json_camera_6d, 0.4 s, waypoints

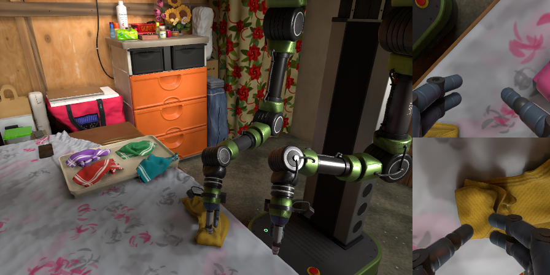R 17 297 950, -1 93 37, 19 -36 91, 17, tips 0 -18 145, 12 17 146, -12 16 146. L 198 293 804, 0 91 41, -27 40 -87, 45, tips 0 32 146, 12 -30 146, -12 -30 147. Base. Camera 1192, 0 -91 -41
{"right": {"position": [0.017, 0.297, 0.950], "rotation": [-0.982, -0.077, 0.174, 0.190, -0.359, 0.914], "gripper": 0.017, "thumb": [0.000, -0.018, 0.145], "index": [0.012, 0.017, 0.146], "middle": [-0.012, 0.016, 0.146]}, "left": {"position": [0.198, 0.293, 0.804], "rotation": [0.962, 0.109, -0.250, -0.273, 0.400, -0.875], "gripper": 0.045, "thumb": [0.000, 0.032, 0.146], "index": [0.012, -0.030, 0.146], "middle": [-0.012, -0.030, 0.147]}, "base": [0.000, 0.000, 0.000]}

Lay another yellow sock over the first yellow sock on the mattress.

{"right": {"position": [0.011, 0.308, 0.930], "rotation": [-0.982, -0.078, 0.171, 0.184, -0.582, 0.792], "gripper": 0.018, "thumb": [0.000, -0.018, 0.146], "index": [0.012, 0.017, 0.147], "middle": [-0.012, 0.017, 0.147]}, "left": {"position": [0.198, 0.293, 0.804], "rotation": [0.962, 0.109, -0.250, -0.273, 0.400, -0.875], "gripper": 0.045, "thumb": [0.000, 0.032, 0.146], "index": [0.012, -0.030, 0.146], "middle": [-0.012, -0.031, 0.146]}, "base": [0.000, 0.000, 0.000]}
